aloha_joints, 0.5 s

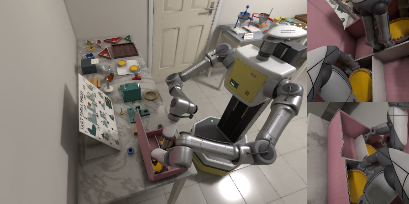R joints 60 21 -51 96 37 -80 26, 701 40 829, 12 -13 -98, 75 66 0, 65, tips 12 11 134, 26 92 135, 7 92 135, -11 45 66. L joints 69 35 -49 66 84 -64 -40, 818 130 830, 17 5 -98, -30 95 0, 63, tips 11 -7 134, 26 -86 136, 7 -86 136, -11 -45 66. Torso joints 588. Base. Camera 1034 428 1680, -36 -59 -73, -87 49 3
[1.204, 0.613, -0.860, 1.157, 1.471, -1.114, -0.690, 0.61, 0.011, -0.007, 0.134, 0.026, -0.086, 0.136, 0.007, -0.086, 0.136, -0.011, -0.045, 0.066, 1.046, 0.369, -0.890, 1.674, 0.643, -1.395, 0.461, 0.63, 0.012, 0.011, 0.134, 0.026, 0.092, 0.135, 0.007, 0.092, 0.135, -0.011, 0.045, 0.066, 0.588, 0.000, 0.000, 0.000]

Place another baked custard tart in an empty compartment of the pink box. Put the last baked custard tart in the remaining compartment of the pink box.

[1.217, 0.618, -0.854, 1.162, 1.475, -1.130, -0.683, 0.78, 0.011, -0.001, 0.134, 0.025, -0.099, 0.136, 0.007, -0.098, 0.136, -0.011, -0.044, 0.071, 1.060, 0.374, -0.877, 1.686, 0.658, -1.415, 0.461, 0.76, 0.011, 0.004, 0.134, 0.026, 0.098, 0.135, 0.007, 0.099, 0.135, -0.011, 0.043, 0.071, 0.588, 0.000, 0.000, 0.000]
